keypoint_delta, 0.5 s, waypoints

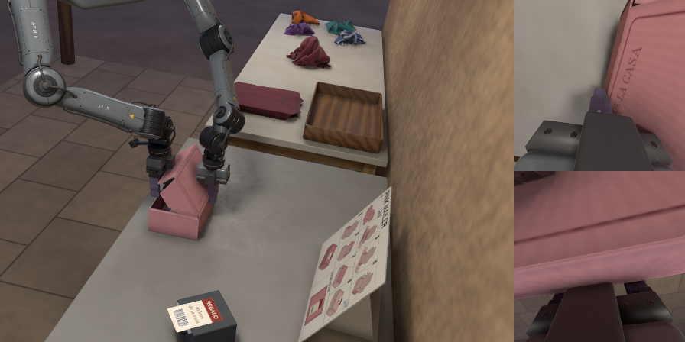R -195 913 1373, 4 100 -1, -20 0 -98, 70. L -26 939 1375, 7 100 -1, -98 7 19, 0. Base. Camera 1013, 6 51 86, 99 -12 0

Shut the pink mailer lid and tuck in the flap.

R442483511498500501498500501 L497471500496501501505500499 B500500500
